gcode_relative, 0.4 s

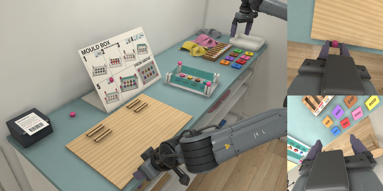R 619 -169 198, 0 0 -100, 0 -100 0, 94. L 57 667 28, 48 26 -84, 49 -87 1, 37. Base. Camera -388 844 655, 76 -31 -57, -37 -93 1

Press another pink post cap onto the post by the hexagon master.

T2 G91 G1 X4.0 Y2.7 Z-7.2 A0.1 B0.4 C0.0 S0.2
